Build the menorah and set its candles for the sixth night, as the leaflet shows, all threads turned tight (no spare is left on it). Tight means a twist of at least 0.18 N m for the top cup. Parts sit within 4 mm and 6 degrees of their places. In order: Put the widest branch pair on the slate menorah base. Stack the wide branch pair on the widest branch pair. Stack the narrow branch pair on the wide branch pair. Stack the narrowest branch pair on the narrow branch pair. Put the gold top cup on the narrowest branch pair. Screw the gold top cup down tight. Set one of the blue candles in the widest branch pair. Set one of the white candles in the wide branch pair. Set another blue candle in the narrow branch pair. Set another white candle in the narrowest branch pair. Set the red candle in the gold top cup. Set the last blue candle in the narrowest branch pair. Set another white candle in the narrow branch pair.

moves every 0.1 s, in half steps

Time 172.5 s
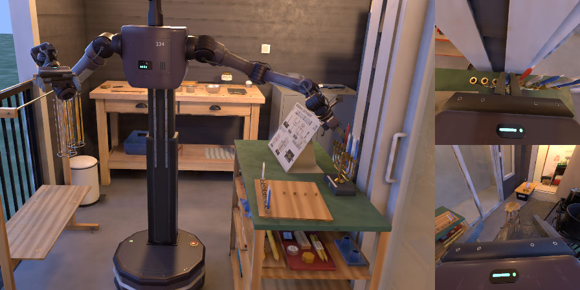C519 R364567587552534422417497444110e320588700 L646622649570572502502500400008e553564713

hold
hold
hold
hold
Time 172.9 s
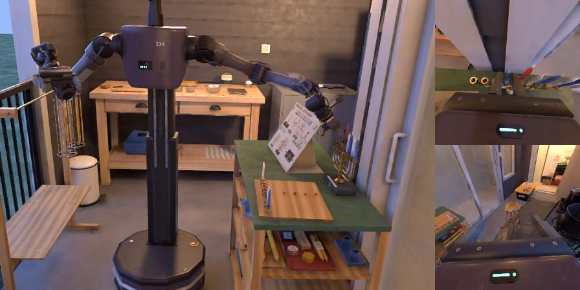C519 R364567587552534422417497444110e320588700 L646623649570572502502500400020e553564713

L497494503
L486480503e493512504
L472466501e490514510
L453452499
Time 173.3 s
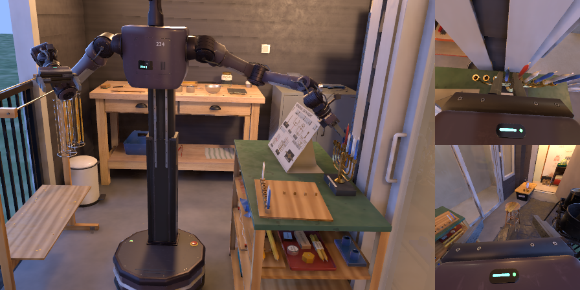C519 R364566587552534422417497444110e320588700 L642618649570572501502500400020e552566715

L436448500500502500504
L417474500
L402504500501502501500
L397526498
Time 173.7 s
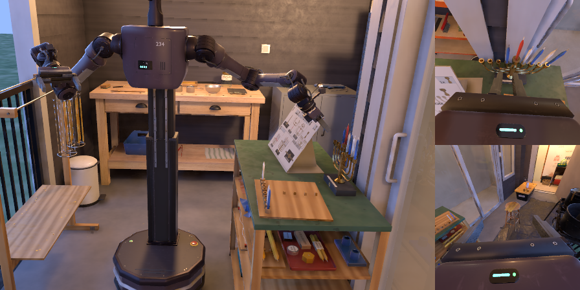C519 R363567588552534422417497444110e320588700 L624614649570572500501500400024e546573720

L397538498
L397542498499502501500
L397544498
L397544498501502501500
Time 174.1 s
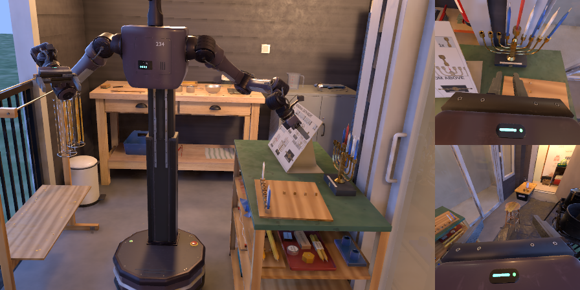C519 R363566587552534422417497444110e320588700 L601624647569572499500500400024e538579726

L397542498501502501500
L398540496
L400542498499502501500
L400542498
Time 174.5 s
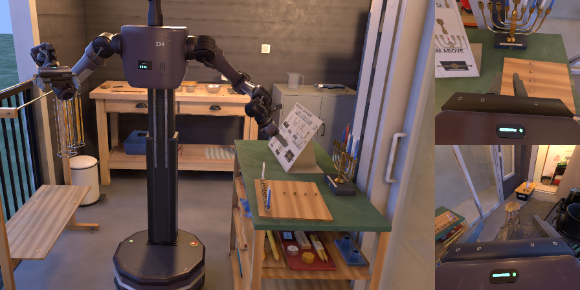C519 R363567587552534422417497444110e320588700 L581632646569572499498500400024e535581730

L401542499501502501500
L400542498
L404544496500502500500
L418554496499502501500
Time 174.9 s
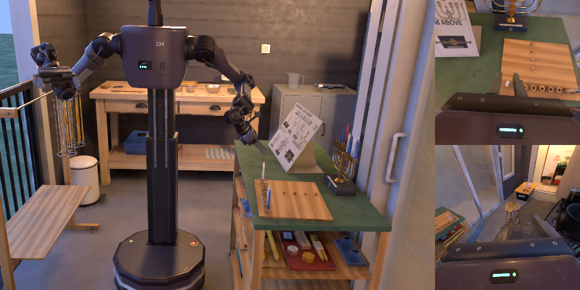C519 R363567588552534422417497444110e320588700 L557643645569572498497500400024e538579727

L436564497
L470558499501502501500
L501542501
L509522503
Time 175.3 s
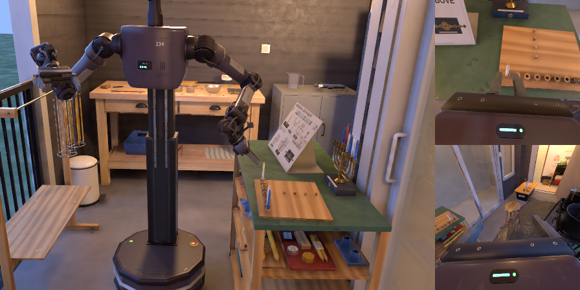C519 R363567587552534422417497444110e320588700 L552653644569572498496501400024e545577718

L503506503499500501500
L497500503
hold
hold
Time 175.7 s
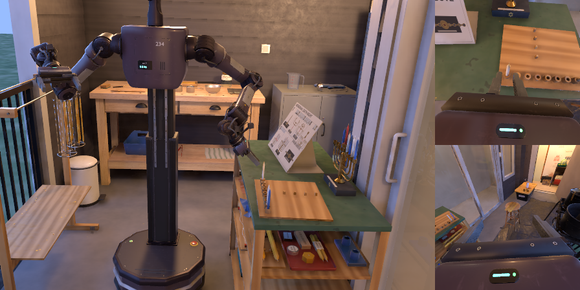C519 R363567588552534422417497444110e320588700 L552654645569573497496500400024e546576717

hold
L503500500
hold
hold
hold
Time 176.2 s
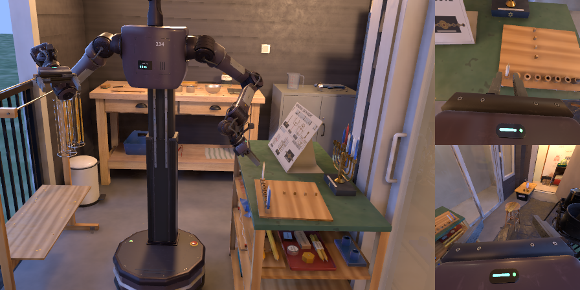C519 R363567587552534422417497444110e320588700 L552654644569573497496500400024e546576717

L510508501
L520518500
L528526499
L530528501
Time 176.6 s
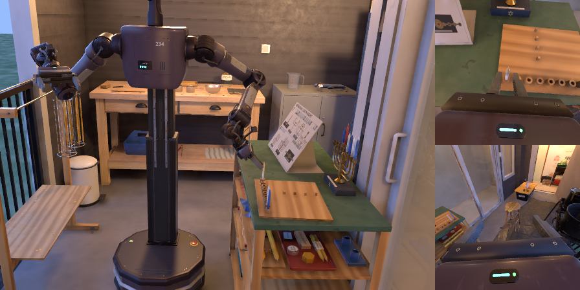C519 R363567587552534422417497444110e320588700 L557659644569573497496500400024e548573714

L525524500
L518518501
L509508503
hold
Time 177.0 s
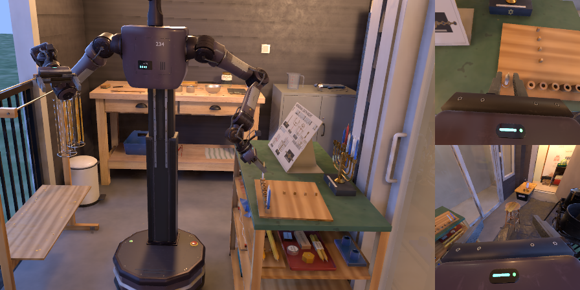C519 R363567587552534422417497444110e320588700 L560662644569573497496500400024e551571710

L500498503
L500500503500500500483
hold
hold
hold
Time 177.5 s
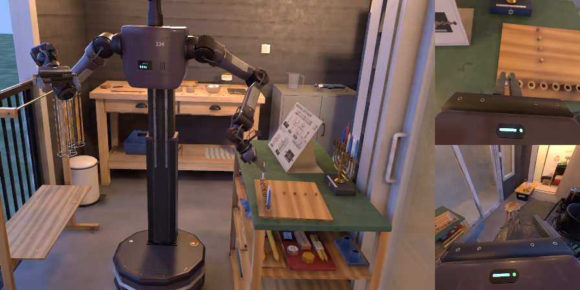C519 R363567587552534422417497444110e320588700 L560662644569573497496500400008e551571710

hold
hold
L499488501
L499472501
L503456503500502500500
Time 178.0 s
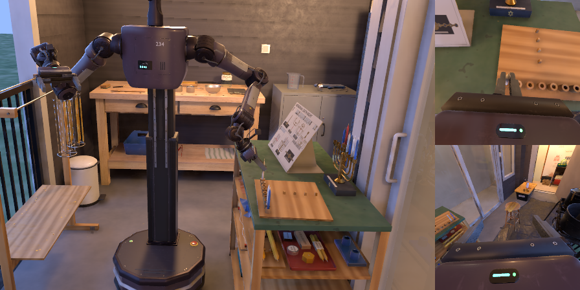C519 R363567587552534422417497444110e320588700 L560660644568573497496500400008e550571712

L509440505
L530436515
L557444527500502500500
L578450531
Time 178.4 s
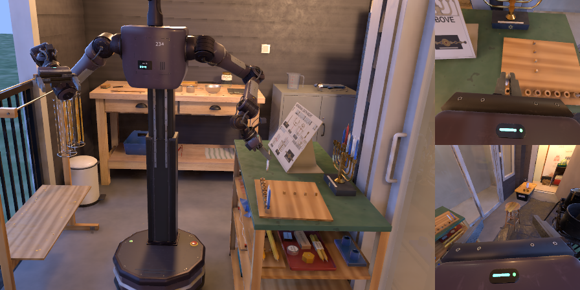C519 R363567588552534422417497444110e320588700 L567647647568573496494500400008e548568723

L588456529e516434529
L592458525500502497500e501448537
L594458521e481480546
L594456518500502500500e470510543
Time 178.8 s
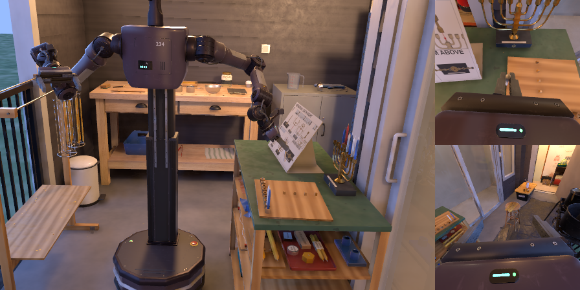C519 R364567587552534422417497444110e320588700 L585639652568573496493501400008e547558732

L594454515500504500500e465528533
L594456512e466542520
L594458510499502499500e472550503
L594458510e480552489
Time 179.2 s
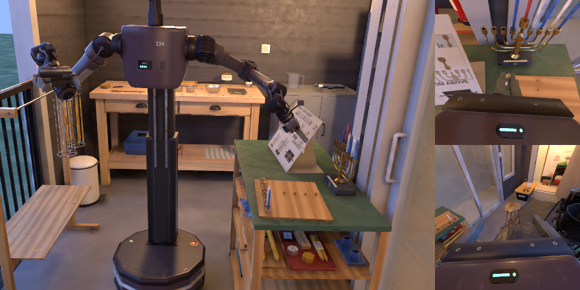C519 R363566588552534422417497444110e320588700 L608628655568573494491500400008e540566736

L595458508500502497500e488550475
L593458507e504532467
L593456507500502500500e523502464
L591458504500504500500e536482463
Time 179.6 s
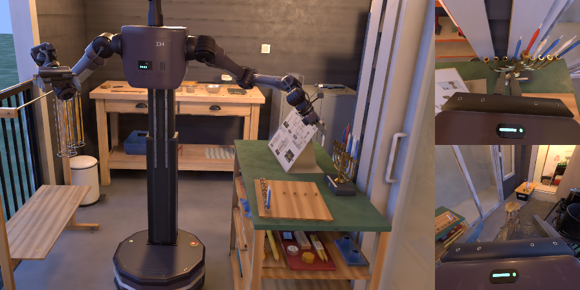C519 R363567587552534422417497444110e320588700 L630619656568573493490500401008e541573729

L586462503
L572474503
L548492502
L524506504500502497500
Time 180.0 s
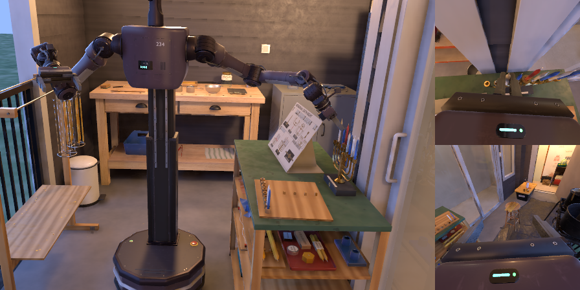C519 R364566587552534422417497444110e320588700 L646615657568573492488500401008e548568722

L507508504
L499506504
L496504501
hold
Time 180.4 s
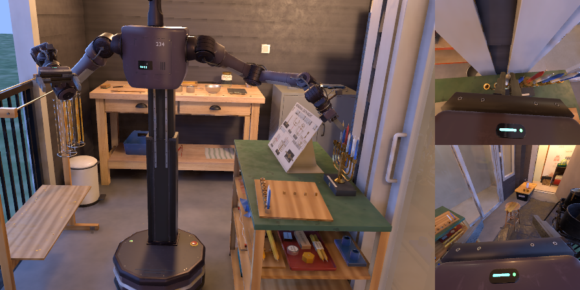C519 R363566588552534422417497444110e320588700 L647617657569572492487500401008e548568722

hold
hold
hold
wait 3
L496496504
